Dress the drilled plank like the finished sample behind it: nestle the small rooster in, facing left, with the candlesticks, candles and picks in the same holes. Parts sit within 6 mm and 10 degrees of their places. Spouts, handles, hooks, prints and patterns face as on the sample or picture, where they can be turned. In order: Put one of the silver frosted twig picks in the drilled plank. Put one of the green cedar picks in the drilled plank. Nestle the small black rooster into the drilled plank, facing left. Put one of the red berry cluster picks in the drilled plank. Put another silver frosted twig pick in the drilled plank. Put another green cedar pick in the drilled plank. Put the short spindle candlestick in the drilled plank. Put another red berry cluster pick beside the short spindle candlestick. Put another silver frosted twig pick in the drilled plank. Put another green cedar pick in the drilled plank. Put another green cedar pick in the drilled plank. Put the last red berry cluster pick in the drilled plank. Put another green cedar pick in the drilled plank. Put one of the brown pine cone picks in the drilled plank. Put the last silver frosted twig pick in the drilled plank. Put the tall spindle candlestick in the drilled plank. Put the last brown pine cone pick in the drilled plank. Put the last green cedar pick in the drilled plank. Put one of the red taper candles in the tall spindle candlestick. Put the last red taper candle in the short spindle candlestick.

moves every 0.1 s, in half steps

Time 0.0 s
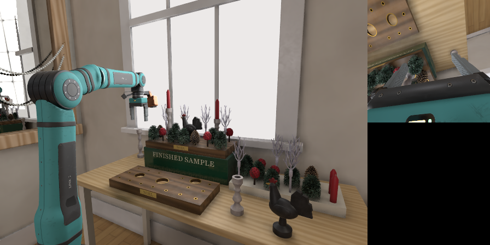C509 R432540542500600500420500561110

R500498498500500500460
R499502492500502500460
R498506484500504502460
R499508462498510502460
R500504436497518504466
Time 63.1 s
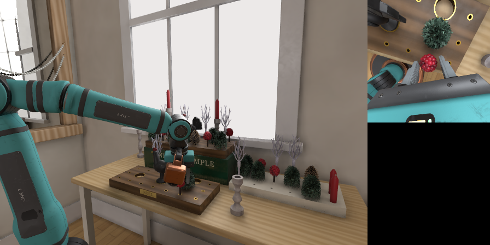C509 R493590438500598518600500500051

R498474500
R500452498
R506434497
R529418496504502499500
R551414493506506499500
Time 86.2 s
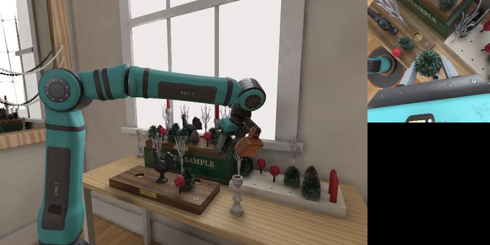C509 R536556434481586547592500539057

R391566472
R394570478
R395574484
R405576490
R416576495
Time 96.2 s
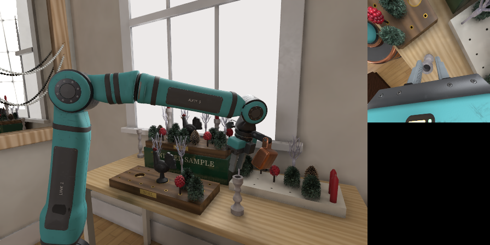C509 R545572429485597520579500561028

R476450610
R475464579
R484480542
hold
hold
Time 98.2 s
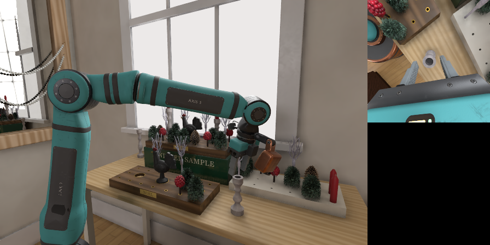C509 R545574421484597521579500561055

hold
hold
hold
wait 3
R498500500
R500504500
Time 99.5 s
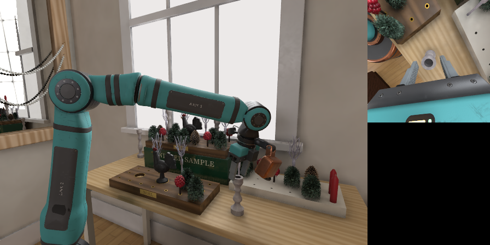C509 R545578421484597520579500561055

R498512500
R496512499
R496510499
R498510500
R498510500
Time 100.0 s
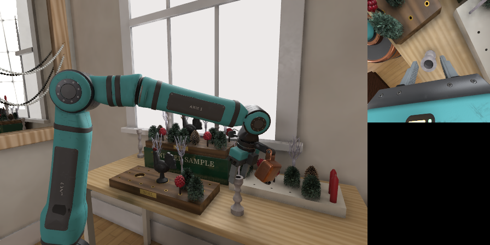C509 R545581421484597520579500561055

R498512500
R498510500
R498508500
hold
hold
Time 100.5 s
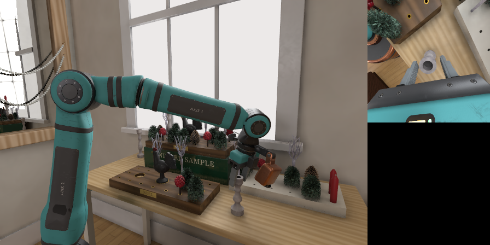C509 R545583421484597520579500561055

R496498499
hold
hold
R498498500500500500471
hold
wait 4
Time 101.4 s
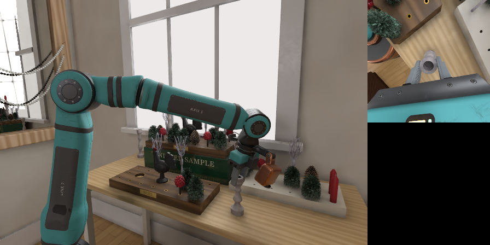C509 R545584421484597520579500561037

R498486500
R498474502
R497454510
R497442524
R497432552
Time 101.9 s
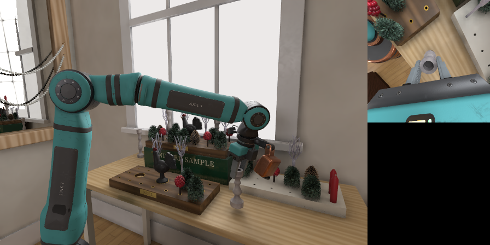C509 R545576424484597520579500561037

R494434580
R485440601
R474448609
R459456610
R446464608
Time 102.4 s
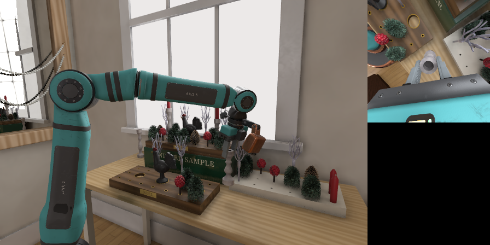C509 R541565446484597520579500561037

R428472600
R414478590
R399488576
R393498563
R395514547
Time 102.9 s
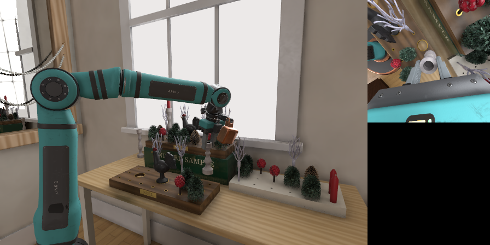C509 R523562463485597520579500561037

R407526534
R433536521
R460540511
R481538504
R492532499
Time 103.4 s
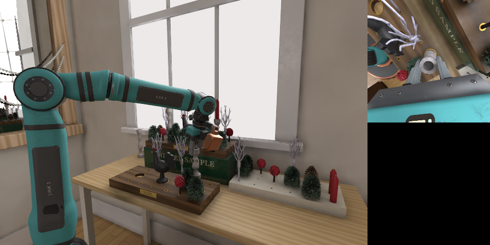C509 R510570468484597520579500561037

hold
R498506500
hold
R498498500
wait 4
R498498500
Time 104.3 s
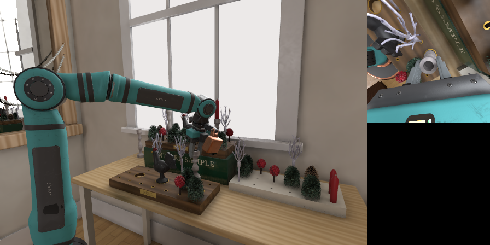C509 R509572468484597520579500561037

R498502500
R498504500
R498506500
R498508500
R498510498
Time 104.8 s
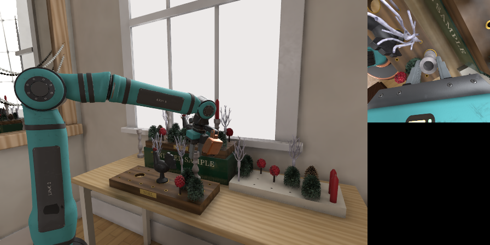C509 R510574468484597520579500561037

R498512498
R498512500
R498512500
R498508500
hold
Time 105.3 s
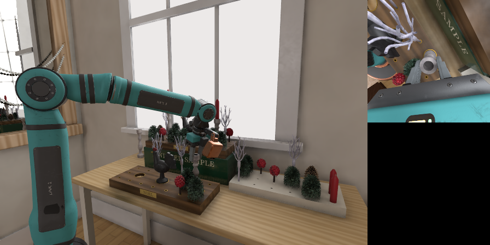C509 R510577468484597520579500561037

hold
hold
R496498499500500500519
hold
hold
hold
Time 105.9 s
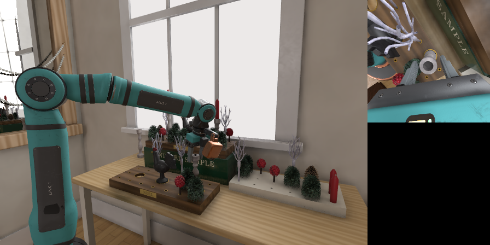C509 R509577468484597520579500561056

hold
hold
R498486500
R498472500
R500448500
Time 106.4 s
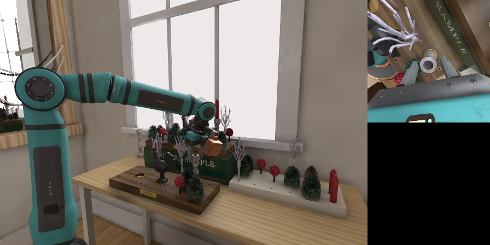C509 R509574468484597520579500561056

R506430501
R526412505498502498500
R549404510497504496500
R575408516495508495500
R592416520495508495500
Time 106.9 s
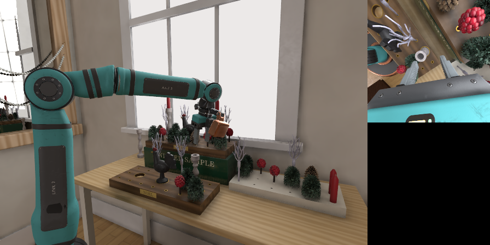C509 R519556470487597518581500559056

R606428524493510495500
R614438525493510495500
R620450526491512493500
R622460526491512493500
R623472528491512493500
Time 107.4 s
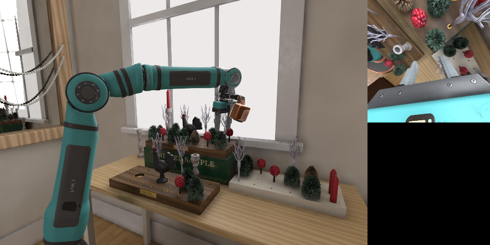C509 R545544476493599513585500552056

R625482528491512495500
R627496529489512494500
R626508527489512494500
R622528526489512492500
R616544525491512493500
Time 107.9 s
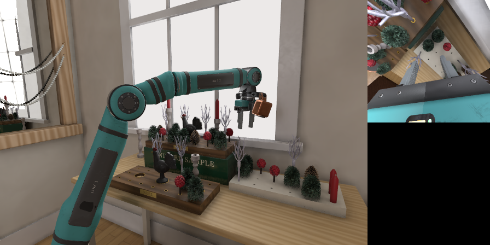C509 R573545482497600505590500544056

R606566524493510495500
R592584520493508495500
R573602516494506497500
R553610513496504497500
R531608508498504498500
